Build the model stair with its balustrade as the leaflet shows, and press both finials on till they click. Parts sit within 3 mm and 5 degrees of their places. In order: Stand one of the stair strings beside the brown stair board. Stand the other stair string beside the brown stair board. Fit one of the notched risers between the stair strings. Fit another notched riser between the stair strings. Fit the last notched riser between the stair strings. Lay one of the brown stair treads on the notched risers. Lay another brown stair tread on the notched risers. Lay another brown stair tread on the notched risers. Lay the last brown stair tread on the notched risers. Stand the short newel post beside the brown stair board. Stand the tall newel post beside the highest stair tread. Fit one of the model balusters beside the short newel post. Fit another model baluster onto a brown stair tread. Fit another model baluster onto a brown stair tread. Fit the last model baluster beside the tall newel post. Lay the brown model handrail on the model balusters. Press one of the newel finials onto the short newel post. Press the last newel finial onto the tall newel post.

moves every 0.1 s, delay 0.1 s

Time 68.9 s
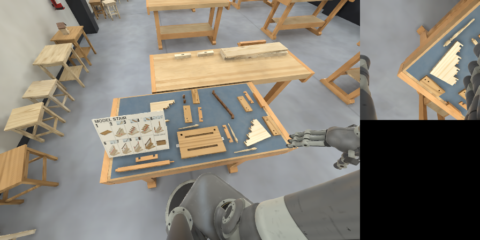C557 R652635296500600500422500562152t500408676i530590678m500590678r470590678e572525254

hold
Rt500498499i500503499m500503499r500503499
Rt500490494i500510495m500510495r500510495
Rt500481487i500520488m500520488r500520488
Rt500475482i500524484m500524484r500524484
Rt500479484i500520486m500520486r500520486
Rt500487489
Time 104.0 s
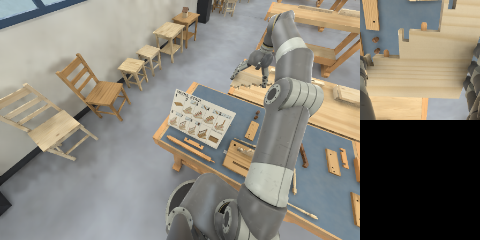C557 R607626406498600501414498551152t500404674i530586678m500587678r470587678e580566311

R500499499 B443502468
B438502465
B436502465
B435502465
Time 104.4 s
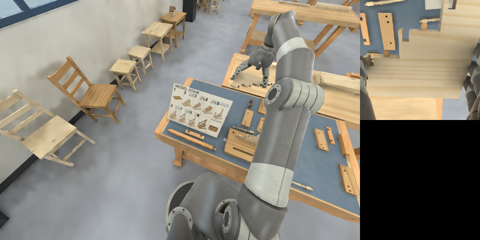C557 R607626406498600501414498551152t500404674i530586678m500587678r470587678e580566311

B437502466
B441502468
B447502471
B455501476
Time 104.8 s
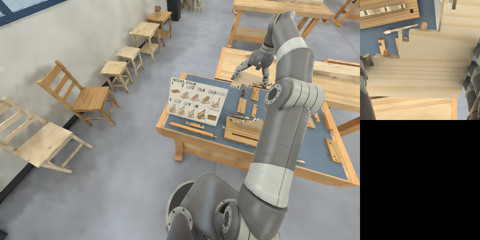C557 R607626406498600501414498551152t500404674i530586678m500587678r470587678e580566311

B464501482
R498500501 B474501486
R500500501 B486501493
hold
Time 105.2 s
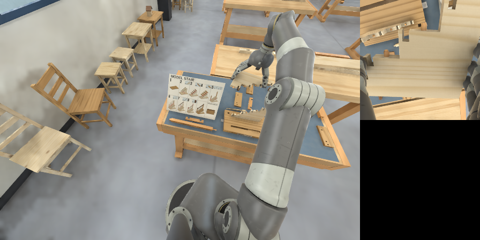C557 R607625406498600502414498551152t500404674i530586678m500587678r470587678e580566311

hold
hold
hold
Rt500536511i500479505m500481505
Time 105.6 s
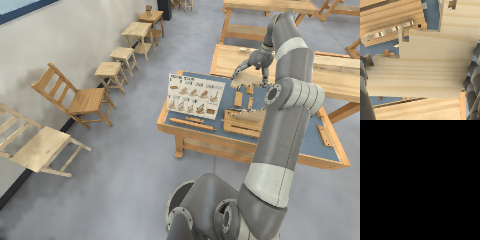C557 R607626406498600501414498551152t500404674i530586678m500587678r470587678e580566311

hold
hold
hold
hold
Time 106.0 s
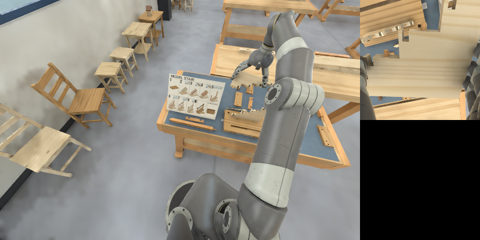C557 R607626406498600501414498551152t500404674i530586678m500586678r470587678e580566311

R501499498499502501500 B500500500
R503500495498505502500
R507500491496509503500
R510499488494513505500
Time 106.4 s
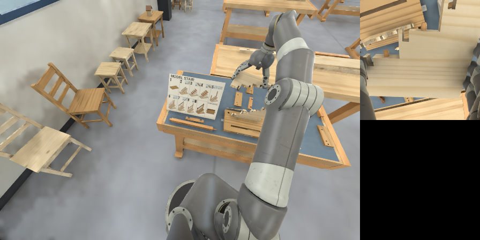C557 R608626404496600498419497558152t500404674i530586678m500586678r470587678e581568312

R512500485493517507500
R514501481492520508500
R516500478492522509500
R517500478492522510500
